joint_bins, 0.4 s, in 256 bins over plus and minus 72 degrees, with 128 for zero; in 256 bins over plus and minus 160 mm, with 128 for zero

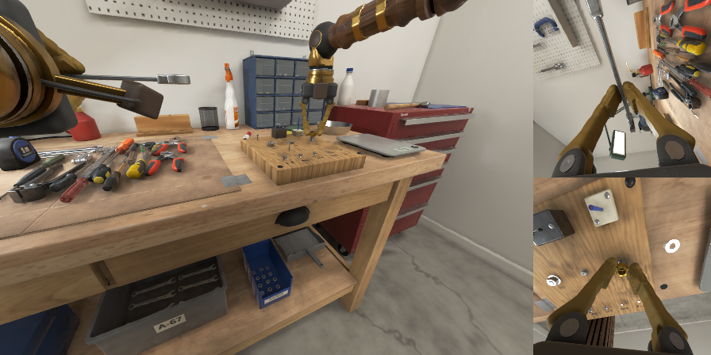R joints 105 38 61 56 111 80 45, 601 -371 65, 0 0 -100, -51 -86 0, 18. L joints 136 -12 33 134 33 97 -104, 483 81 183, 100 5 0, 0 0 -100, 4. Torso joints 381. Camera 174 -37 172, 82 -36 -45, -40 -92 1

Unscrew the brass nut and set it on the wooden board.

125 128 134 126 124 131 48 26 128 128 128 128 128 128 128 0 128
